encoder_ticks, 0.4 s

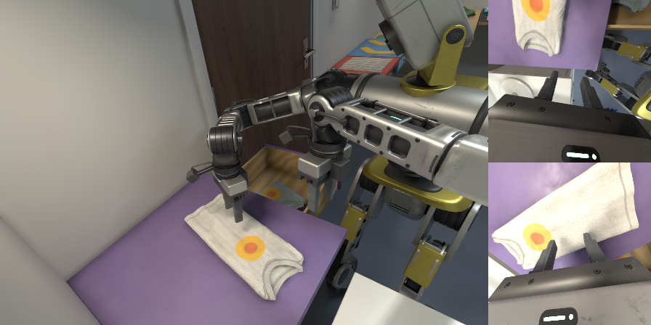R joints 65 54 -56 109 -103 102 -118, 439 -249 215, 10 3 -99, -23 -97 -5, 52. L joints 105 6 -85 104 100 -94 9, 333 -53 301, 10 0 -99, -99 -1 -10, 44. Torso joints 338. Base. Camera 683 194 719, -46 -67 -58, -75 64 -15
2785,2660,1414,3294,876,3213,710,52,3246,2115,1078,3230,3190,984,2153,44,338,0,0,2048

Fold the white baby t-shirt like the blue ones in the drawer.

2851,2575,1324,3196,890,3222,586,55,3246,2115,1078,3230,3190,985,2154,44,338,0,0,2048
